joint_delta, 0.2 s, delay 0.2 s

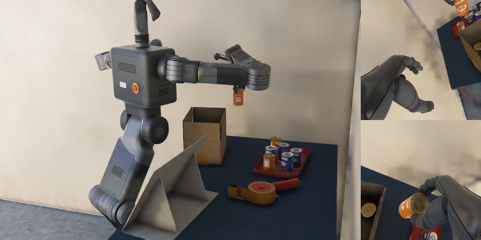R joints 82 56 -75 122 66 -74 50, 438 -172 1092, -5 3 -100, 95 30 -3, 46, tips 15 16 124, 24 77 125, 6 76 125, -10 42 56, -22 42 51. L joints 52 74 -42 121 90 -58 -4, 419 246 1114, 12 -12 -98, -69 70 -17, 75, tips 15 -2 124, 24 -92 125, 6 -91 125, -10 -40 66, -21 -39 59. Torso joints 382. Base. Camera -1106 -1565 1592, 61 73 -30, 76 -65 -4

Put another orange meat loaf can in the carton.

R522371479608469427645485t502524495i499487498m500488497r500500500l501500500 L504500502500503495502501t500500500i500500500m500500500r500500500l500500500 T496 B500500500
